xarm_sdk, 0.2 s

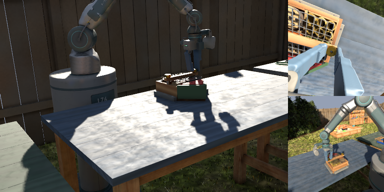R 454 368 873, 1 4 -100, 19 98 4, 27. Base. Camera 1368 -916 1191, -68 68 -28, 71 70 -5
arm.set_servo_cartesian([454.4, 368.2, 873.3, 177.7, 0.0, 169.1])
arm.set_gripper_position(253)
base.move(0.0, 0.0, 0.0)

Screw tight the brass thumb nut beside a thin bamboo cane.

arm.set_servo_cartesian([457.4, 368.6, 873.8, 177.2, 0.5, 156.1])
arm.set_gripper_position(0)
base.move(0.1, 0.0, 0.0)
